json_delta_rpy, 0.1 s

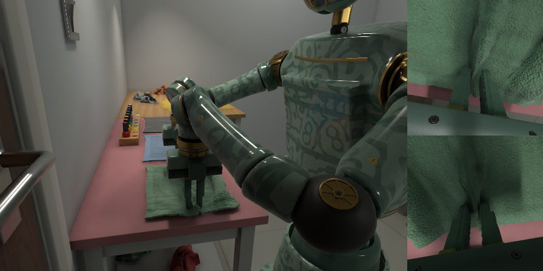R 490 -95 816, 0 1 -100, 100 -2 0, 14. L 495 90 816, 0 0 -100, -100 2 0, 13. Base. Camera 589 558 1132, -22 -92 -32, -97 23 2

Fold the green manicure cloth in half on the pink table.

{"right": {"position": {"x": 0.2, "y": 0.1, "z": -0.3}, "grip": 0.10}, "left": {"position": {"x": 0.4, "y": 0.0, "z": -0.5}, "grip": 0.09}}
